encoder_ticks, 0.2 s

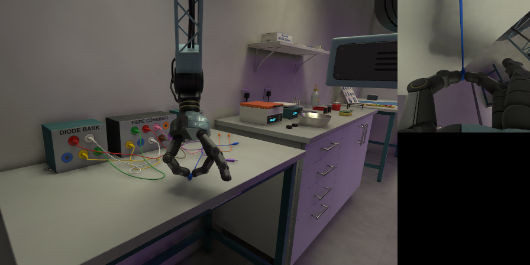R joints -42 58 -27 120 -106 -49 -74, 467 252 63, -33 30 -90, -86 -50 14, 4, tips 0 -17 158, 30 94 176, 0 11 161, -30 94 176. Torso joints 709. Camera 68 702 330, 62 -74 -24, -76 -65 2
1567,2706,1743,3411,838,1487,1201,4,0,-17,158,30,94,176,0,11,161,-30,94,176,709

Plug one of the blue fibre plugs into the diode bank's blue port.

1539,2710,1751,3380,868,1487,1281,0,0,-1,147,30,94,176,0,-13,143,-30,94,176,709
